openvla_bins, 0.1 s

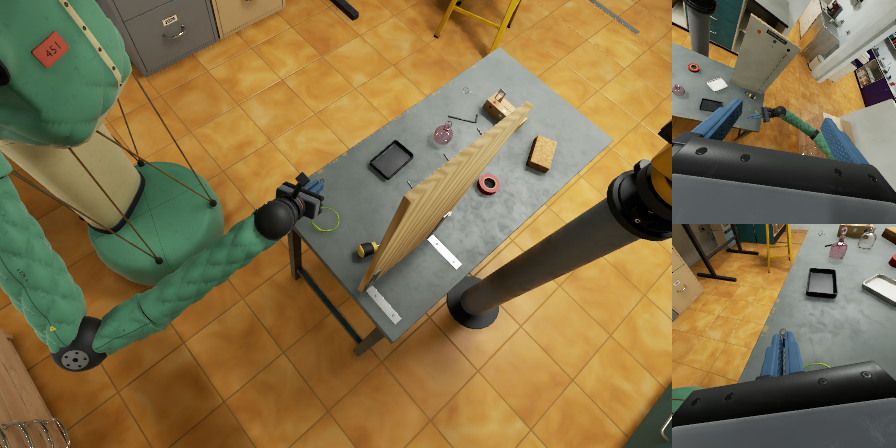R -49 -102 1069, 43 -45 78, 89 38 -27, 5. L -66 -609 594, 25 95 17, -74 30 -60, 110. Camera 1022, 7 -39 -92

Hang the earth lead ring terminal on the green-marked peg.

129 124 119 134 141 126 0 128 128 128 128 128 128 255
